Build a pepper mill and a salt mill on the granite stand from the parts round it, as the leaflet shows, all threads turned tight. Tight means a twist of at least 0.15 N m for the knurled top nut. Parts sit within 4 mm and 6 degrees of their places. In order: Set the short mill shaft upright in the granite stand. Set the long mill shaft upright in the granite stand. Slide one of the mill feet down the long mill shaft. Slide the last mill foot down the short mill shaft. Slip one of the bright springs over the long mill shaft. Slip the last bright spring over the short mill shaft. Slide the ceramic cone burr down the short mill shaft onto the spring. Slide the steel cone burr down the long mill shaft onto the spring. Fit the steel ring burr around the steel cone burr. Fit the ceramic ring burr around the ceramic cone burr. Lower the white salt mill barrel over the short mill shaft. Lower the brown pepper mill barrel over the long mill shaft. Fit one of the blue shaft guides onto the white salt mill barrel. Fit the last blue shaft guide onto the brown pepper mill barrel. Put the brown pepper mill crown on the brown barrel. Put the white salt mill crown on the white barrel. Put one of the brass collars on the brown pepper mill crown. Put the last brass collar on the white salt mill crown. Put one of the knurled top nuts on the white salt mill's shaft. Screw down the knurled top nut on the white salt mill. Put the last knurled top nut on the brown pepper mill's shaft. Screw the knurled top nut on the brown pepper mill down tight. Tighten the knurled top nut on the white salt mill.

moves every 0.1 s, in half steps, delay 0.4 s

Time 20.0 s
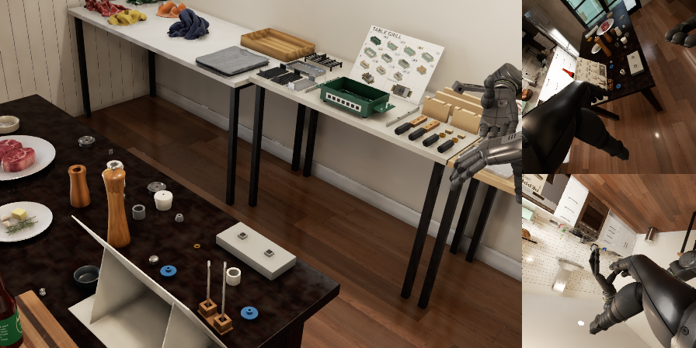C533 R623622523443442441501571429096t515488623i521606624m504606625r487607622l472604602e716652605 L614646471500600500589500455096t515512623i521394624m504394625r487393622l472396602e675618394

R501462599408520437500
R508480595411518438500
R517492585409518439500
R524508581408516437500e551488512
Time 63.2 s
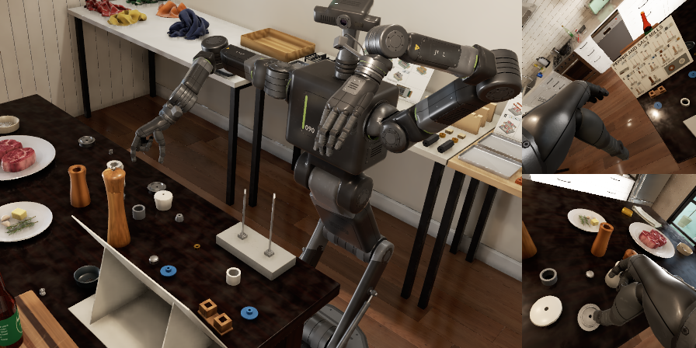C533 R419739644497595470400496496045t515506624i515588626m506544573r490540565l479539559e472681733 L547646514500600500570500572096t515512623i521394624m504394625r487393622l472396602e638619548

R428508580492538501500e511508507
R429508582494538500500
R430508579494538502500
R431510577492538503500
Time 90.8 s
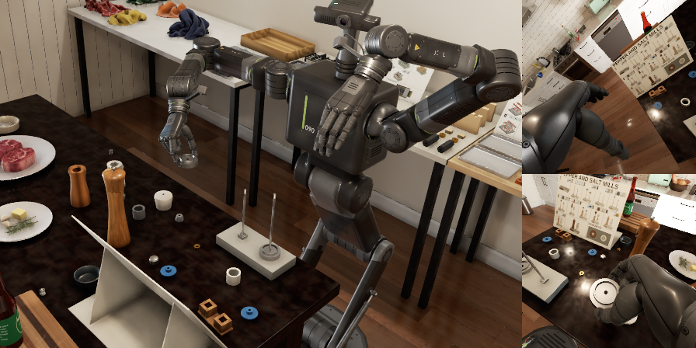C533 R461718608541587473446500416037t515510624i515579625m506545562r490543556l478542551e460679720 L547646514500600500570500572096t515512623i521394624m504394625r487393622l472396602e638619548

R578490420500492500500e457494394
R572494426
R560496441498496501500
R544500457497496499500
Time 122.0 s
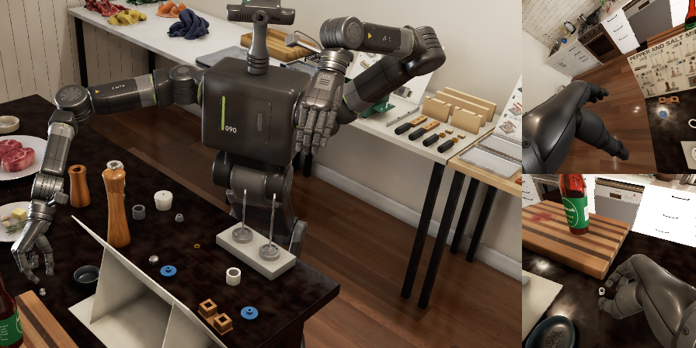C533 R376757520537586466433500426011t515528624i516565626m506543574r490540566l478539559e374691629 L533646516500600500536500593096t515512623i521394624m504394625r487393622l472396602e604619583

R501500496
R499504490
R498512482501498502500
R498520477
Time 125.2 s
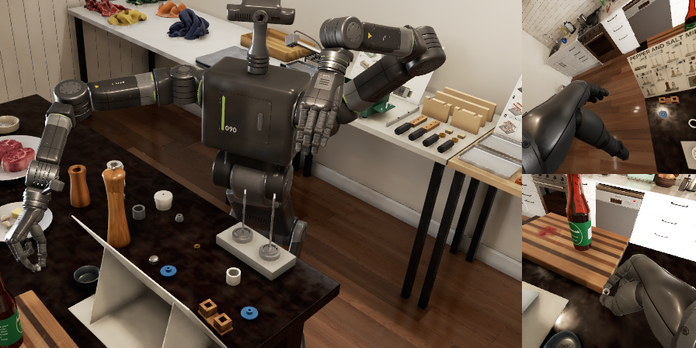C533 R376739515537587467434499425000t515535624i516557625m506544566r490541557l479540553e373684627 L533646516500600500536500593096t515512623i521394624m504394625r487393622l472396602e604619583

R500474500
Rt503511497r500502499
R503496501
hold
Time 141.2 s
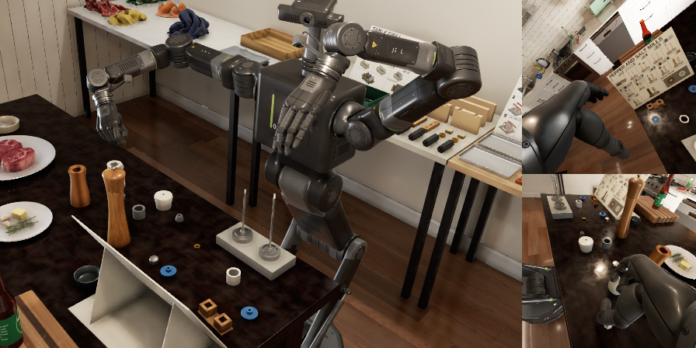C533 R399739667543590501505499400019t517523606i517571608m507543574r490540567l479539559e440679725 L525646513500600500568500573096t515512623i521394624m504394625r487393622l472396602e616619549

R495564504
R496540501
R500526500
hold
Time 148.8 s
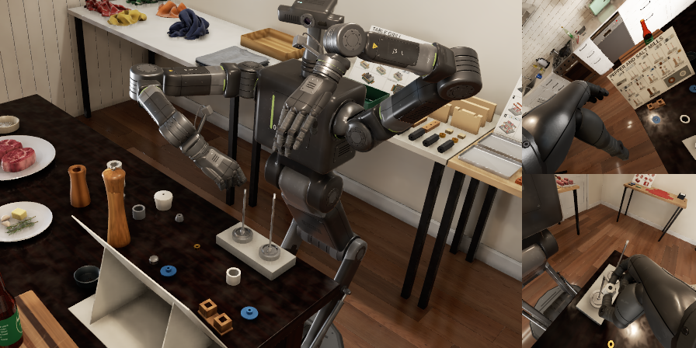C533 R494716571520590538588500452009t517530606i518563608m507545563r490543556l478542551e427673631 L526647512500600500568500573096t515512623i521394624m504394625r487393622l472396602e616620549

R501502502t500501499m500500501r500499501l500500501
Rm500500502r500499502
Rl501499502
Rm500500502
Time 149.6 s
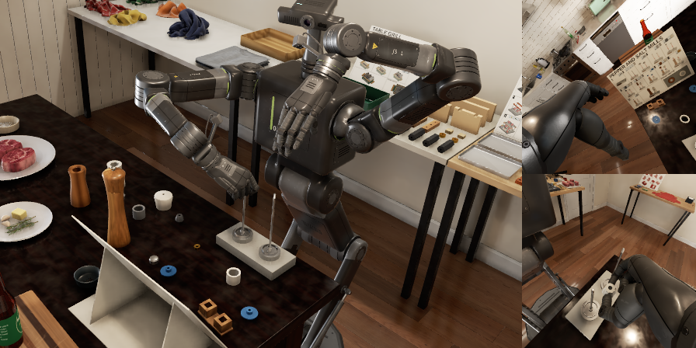C533 R499718566519590538589500455009t517530607i518563609m507545565r490542558l479541553e431673625 L526646512500600500568500573096t515512623i521394624m504394625r487393622l472396602e616620549

hold
hold
R503500509 Le504490499
R508500518
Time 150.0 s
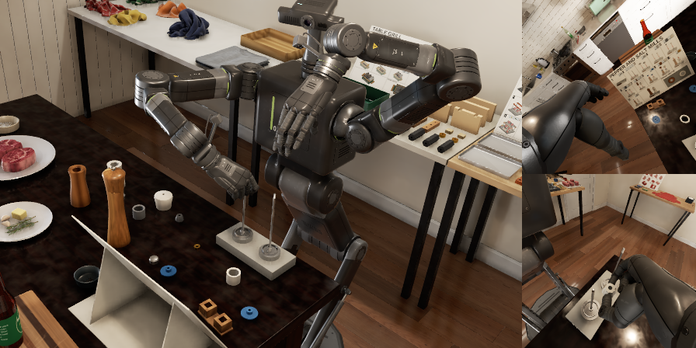C533 R498718567519590538589500455009t517530607i518563609m507545566r490542558l479541553e431673625 L526646512500600500568500573096t515512623i521394624m504394625r487393622l472396602e616620549

R513500531
R515506537
R512510528
R505516515
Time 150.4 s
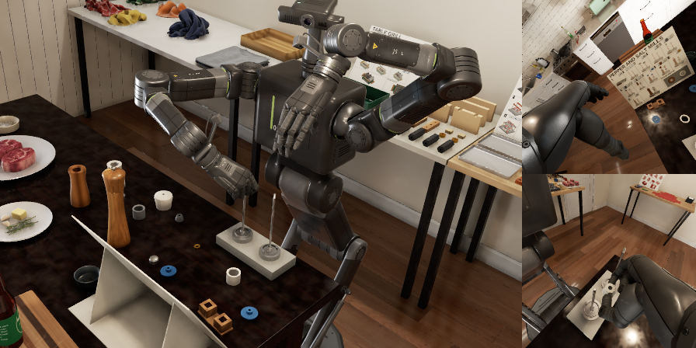C533 R499718568519591538589500455009t517530607i518563609m507545566r490542558l479541553e430672626 L526646512500600500568500573096t515512623i521394624m504394625r487393622l472396602e616618549

R502516506
R501512502
R499508503
R499502503
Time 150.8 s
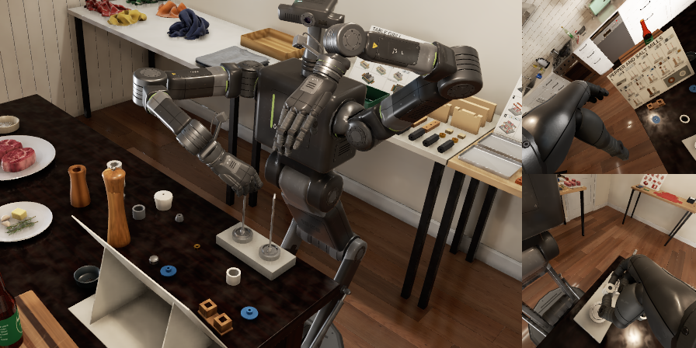C533 R501720573519591538589500455009t517530607i518563609m507545566r490542558l479541553e429674629 L526646512500600500568500573096t515512623i521394624m504394625r487393622l472396602e616618549

hold
hold
R499506503
R499518503
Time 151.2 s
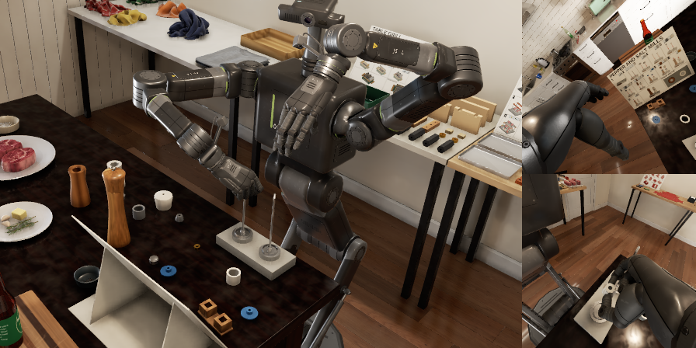C533 R501722573519590538589500455009t517530607i518563609m507545566r490542558l479541553e429675629 L526646512500600500568500573096t515512623i521394624m504394625r487393622l472396602e616618549

R499536503e502514495
R501552502e501520497
R501568502e501532497
R499580504e503544497
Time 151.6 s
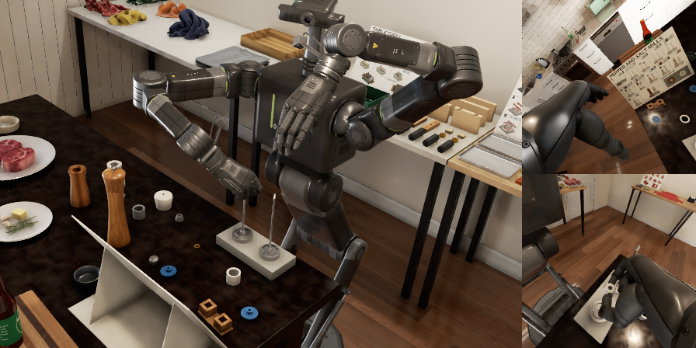C533 R501723573519591538589500455009t517530607i518563609m507545566r490542558l479541553e429675629 L526646512500600500568500573096t515512623i521394624m504394625r487393622l472396602e616618549

R499586504e505548496
R499582503e507544495
R499570503
R501554502
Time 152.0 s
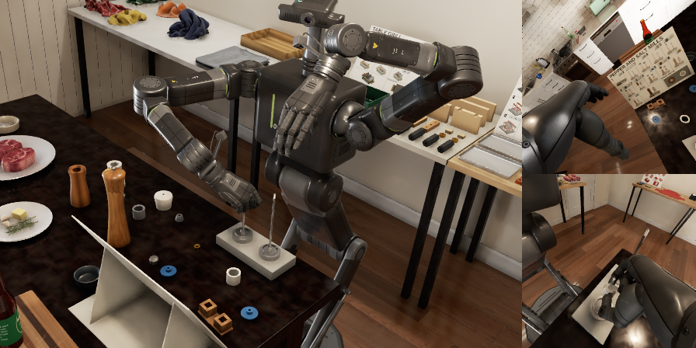C533 R501737573519590538589500455009t517530607i518563609m507545566r490542558l479541553e429682628 L526646512500600500568500573096t515512623i521394624m504394625r487393622l472396602e616619549

R501536502
R499522503
R499510503
hold
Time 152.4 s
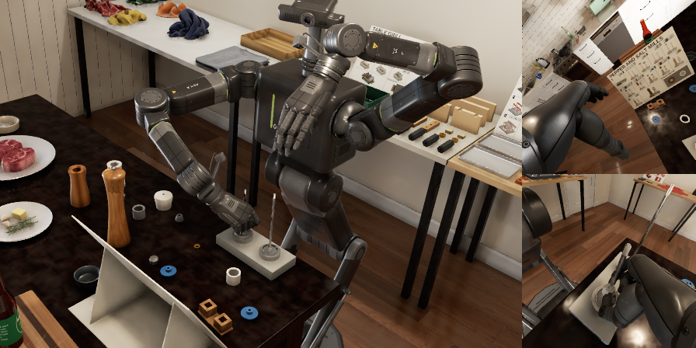C533 R501751573519590538589500455009t517530607i518563609m507545566r490542558l479541553e430689627 L526646512500600500568500573096t515512623i521394624m504394625r487393622l472396602e616618549

Rt499502498i501495497
Rt498503498i501494497m500500499
Rt499504498m500500498r500501499l500501499
Rt500502499i501496499m500500499r500500499l500500499
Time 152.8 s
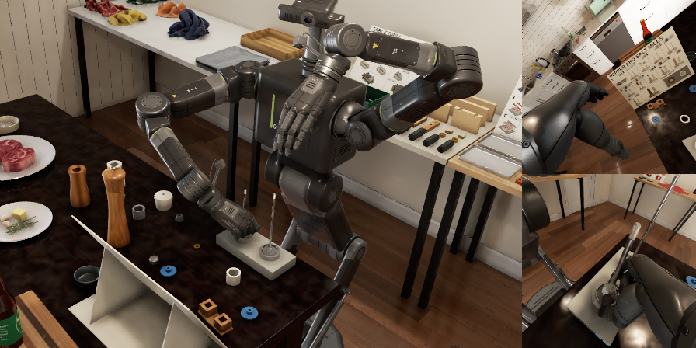C533 R501755573519590538589500455009t518530606i518563608m507545566r490542558l479541553e431692627 L526646512500600500568500573096t515512623i521394624m504394625r487393622l472396602e616618549

Rt501500500i500499500m500500501r500499500l500500501
Rt500499500i500501500r500500501l500499501
Rt500498500i500502500
Rt499497500i500502500
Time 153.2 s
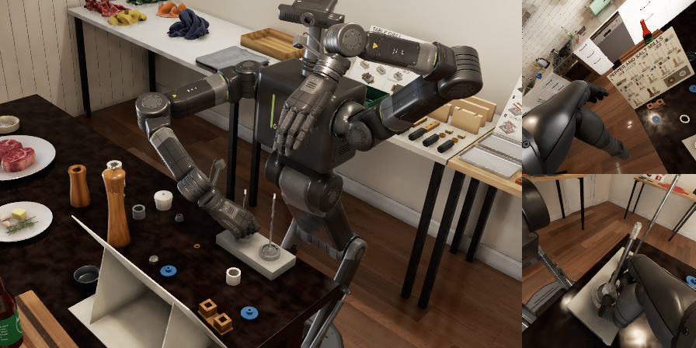C533 R501755573519591538589500455009t518530606i518563608m507545564r490543557l478541552e431692627 L526646512500600500568500573096t515512623i521394624m504394625r487393622l472396602e616618549

Rt499496500i499503500
Rt499494500i499507500m500499503r500499502l501500502
Rt499496500m500499505r500498504l501498503
Ri500503499m500500506r500500504l501498503
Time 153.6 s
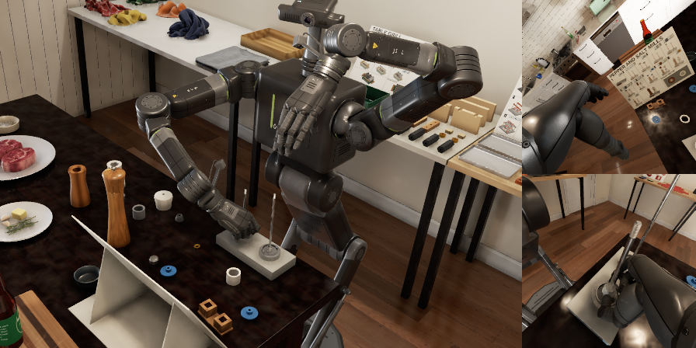C533 R501755573519590538589500455012t518528606i518565608m507545566r490542558l478540553e431693627 L526646512500600500568500573096t515512623i521394624m504394625r487393622l472396602e616618549

Rm500500505r500501503l501499503
R499492503r500500502l500500502
R497484499m500500502r500500502
R493468492l500500501
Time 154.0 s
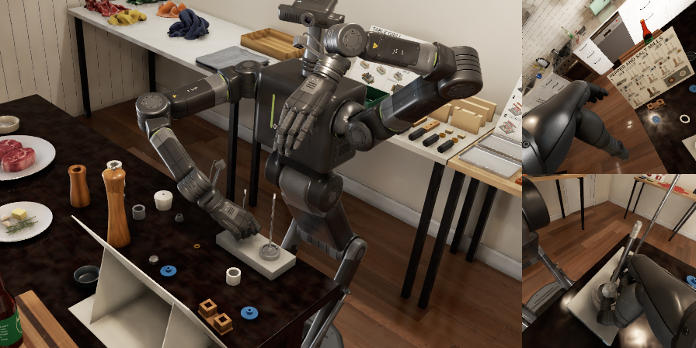C533 R502755573519590538589500455020t517522606i517571608m507544569r490541561l479539555e431693627 L526646512500600500568500573096t515512623i521394624m504394625r487393622l472396602e616618549

R487452486500498500500r500499501l500500501
R471444478500490500500r500499501l500500501e504468486
R450448471500478500500r500499501
R435460476500472500500
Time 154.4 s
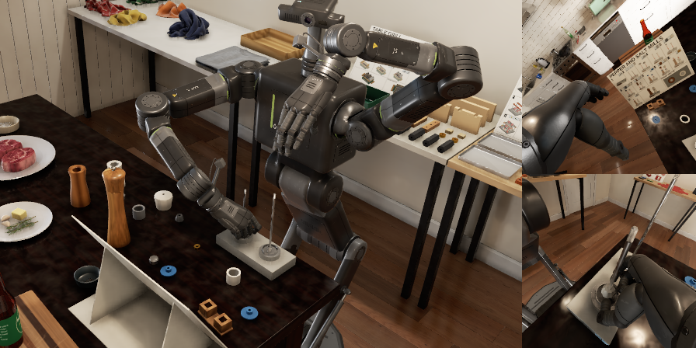C533 R501752572519590538589500455020t517522606i517571607m507544574r490542564l479539558e431691627 L526646512500600500568500573096t515512623i521394624m504394625r487393622l472396602e616618549

R431474490500470500500
R435484508500470500500
R438492524500468500500
R436496535500464500500e498494505
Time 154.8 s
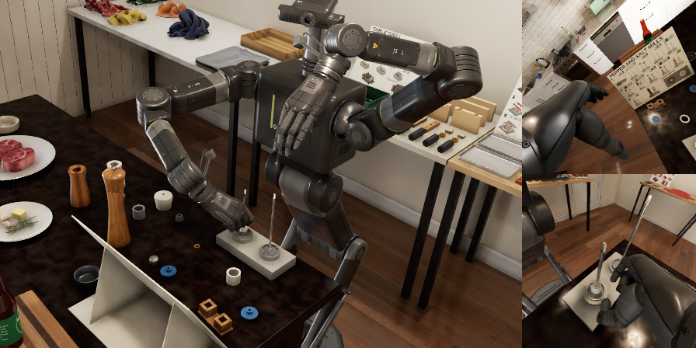C533 R492742567514591540594500466020t517522606i517571607m507544574r490540565l478538559e432687623 L526646512500600500568500573096t515512623i521394624m504394625r487393622l472396602e616619549

R425498545501462502500e494488506
R418498550501462502500e489488517
R416500550501462502500e488492519
R422500548500460500500e490494514
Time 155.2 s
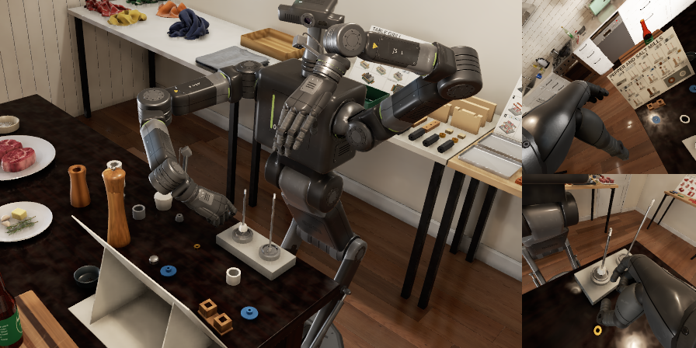C533 R480741569507591542599499485020t517522606i517571607m507544574r490540566l478538559e433686623 L525646512500600500568500573096t515512623i521394624m504394625r487393622l472396602e616618549

R437504543500460500500e494494508
R448516546501462502500
R459532552501464502500
R470550559501466502500
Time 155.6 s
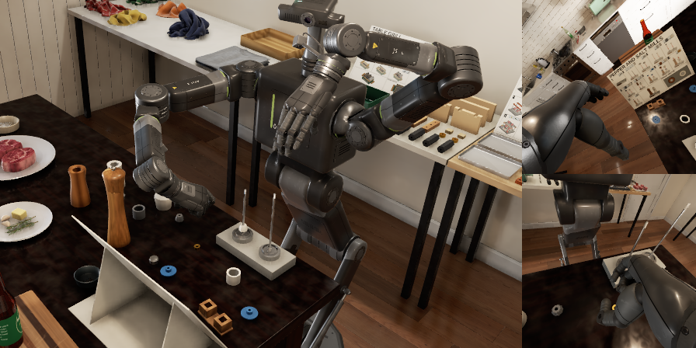C533 R463741578495591542599500512020t517522606i517571607m507544574r490540566l478538559e431685626 L525646512500600500568500573096t515512623i521394624m504394625r487393622l472396602e616618549

R483560561500468500500
R493562553500472500500
R497556541500478500500e497518510
R500542525500486500500
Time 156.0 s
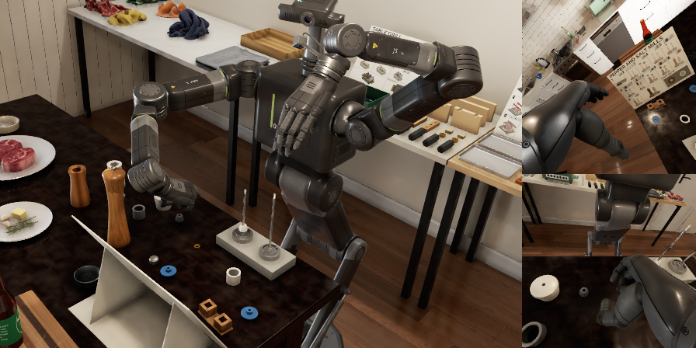C533 R452747589483591539592500540020t517522606i517571607m507544574r490540566l478538559e428686630 L525646512500600500568500573096t515512623i521394624m504394625r487393622l472396602e616618549

R500530513
R502520506500498500500
hold
hold
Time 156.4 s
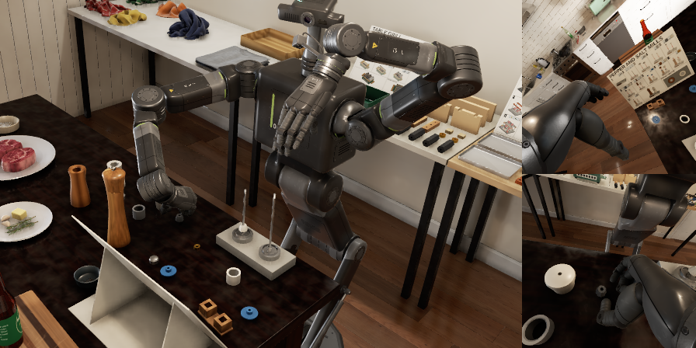C533 R451758597478591536585500553020t517522606i517571607m507544574r490540566l478538559e427690633 L525646512500600500568500573096t515512623i521394624m504394625r487393622l472396602e616618549

hold
hold
hold
R500498500
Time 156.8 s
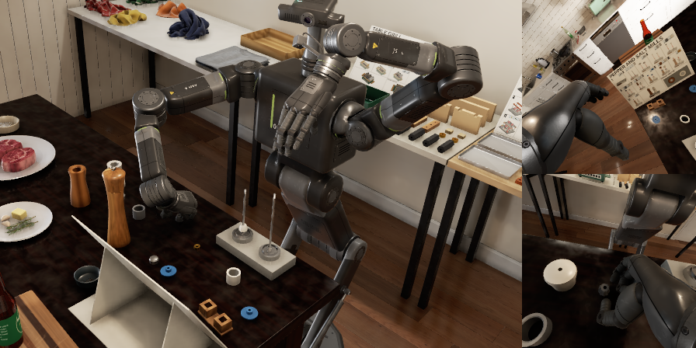C533 R451761598477591536584500555020t517522606i517571607m507544574r490540566l478538559e427692633 L525646512500600500568500573096t515512623i521394624m504394625r487393622l472396602e616618549

hold
hold
hold
R503504508
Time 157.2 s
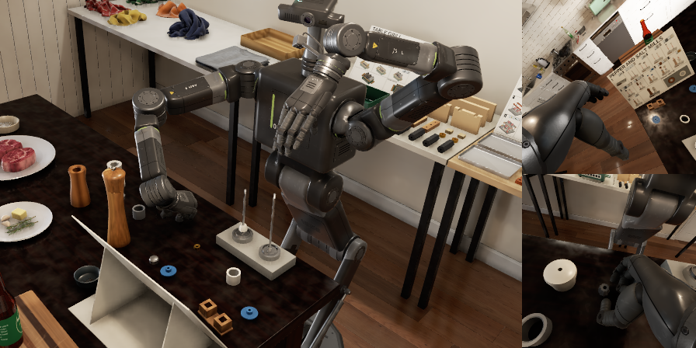C533 R451761598477591536584500555020t517522606i517571607m507544574r490540566l478538559e427692633 L525646512500600500568500573096t515512623i521394624m504394625r487393622l472396602e616618549

R505508513
R508518523
R507524525
R505530520
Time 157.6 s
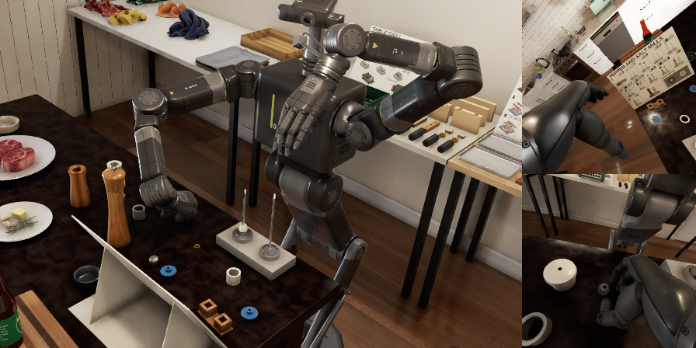C533 R451761598477591535584500555020t517522606i517571607m507544574r490540566l478538559e428692633 L525646512500600500568500573096t515512623i521394624m504394625r487393622l472396602e616618549

R501530510
R501524504
R501518502
R500510500
